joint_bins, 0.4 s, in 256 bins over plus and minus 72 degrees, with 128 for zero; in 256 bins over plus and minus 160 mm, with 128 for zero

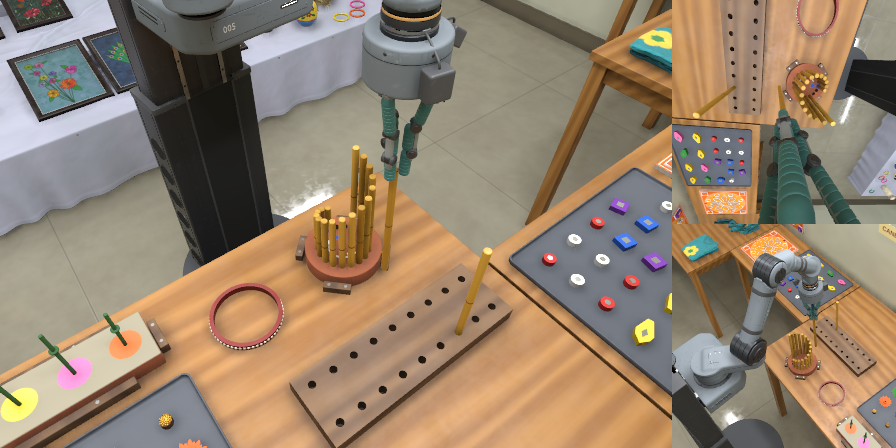R joints 33 -42 28 105 -15 54 41, 553 -28 288, 2 -1 -100, -71 -70 0, 11. Torso joints 864. Base. Camera 879 -428 752, -49 44 -75, 67 74 -1

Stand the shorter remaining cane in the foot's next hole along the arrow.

123 112 114 155 132 113 154 14 128 128 128 128
